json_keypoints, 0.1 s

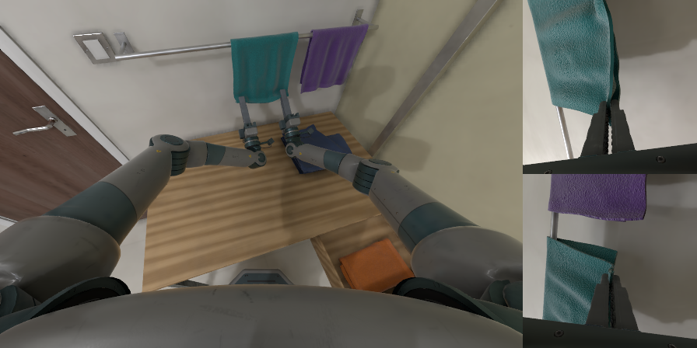R 875 -94 1055, 80 23 56, 54 16 -83, 4. L 812 83 1058, 80 23 55, 53 16 -83, 6. Base. Head 0 54. Camera 130 -1 1483, 58 0 -82, 0 -100 0
{"right": {"points": [779.3, -121.2, 987.8, 868.5, -95.8, 1064.9, 881.6, -91.9, 1044.7]}, "left": {"points": [715.8, 54.9, 991.6, 818.5, 84.7, 1047.4, 804.9, 80.7, 1068.7]}, "base": [0.0, 0.0, 0.000], "head": [0.001, 0.951]}

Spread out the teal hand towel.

{"right": {"points": [762.4, -121.7, 988.1, 856.0, -95.8, 1059.3, 866.1, -93.0, 1042.2]}, "left": {"points": [701.0, 56.7, 992.0, 806.7, 85.5, 1042.7, 793.3, 81.8, 1065.8]}, "base": [-0.2, -0.1, 0.000], "head": [0.001, 0.950]}
